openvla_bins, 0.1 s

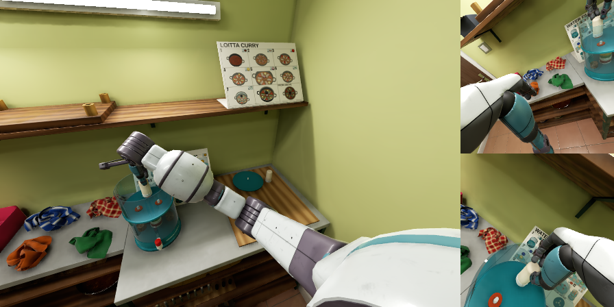R -374 106 721, -6 81 59, -47 -55 70, 21, tips 21 37 154, 34 78 154, 9 79 155. L -589 340 359, 0 86 51, 55 43 -72, 119, tips 21 13 152, 30 -130 154, 6 -130 154. Base. Head -33 31. Camera 762, 0 -86 -51

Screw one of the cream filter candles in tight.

128 123 125 128 134 132 39 128 128 128 128 128 128 128 128 128 128 128 128 128 128 128 255 128 128 128 128 128 128 128 128 128 128 128 128 128 128
